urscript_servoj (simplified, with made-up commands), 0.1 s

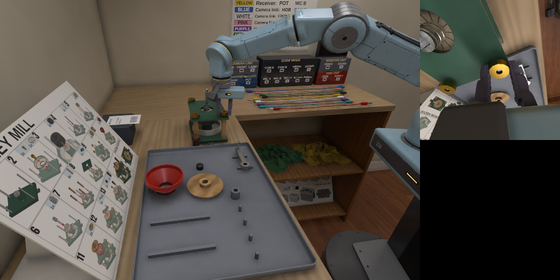R joints -5 62 -25 53 0 82 52, 742 -58 119, 0 0 -100, -100 2 0, 26. Torso joints 581. Camera 710 713 451, 8 -86 -50, -100 -9 0
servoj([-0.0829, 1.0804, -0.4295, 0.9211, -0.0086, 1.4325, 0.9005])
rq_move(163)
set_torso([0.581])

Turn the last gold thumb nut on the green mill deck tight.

servoj([-0.1165, 1.0977, -0.5442, 0.9268, 0.0897, 1.4582, 1.3203])
rq_move(179)
